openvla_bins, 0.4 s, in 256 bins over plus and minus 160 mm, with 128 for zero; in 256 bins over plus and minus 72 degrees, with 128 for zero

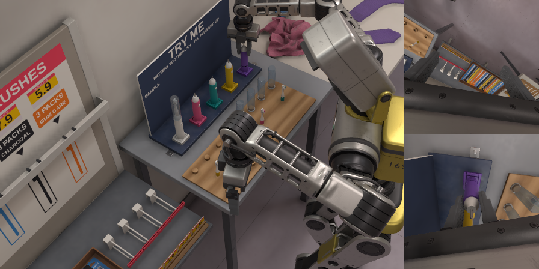R 157 -313 2033, 8 63 77, 95 19 -25, 27. L 88 122 1233, 8 63 77, -27 76 -59, 110. Base. Camera 1514, -8 -63 -77

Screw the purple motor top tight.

128 128 128 135 180 192 53 128 128 128 128 128 128 255 128 128 128
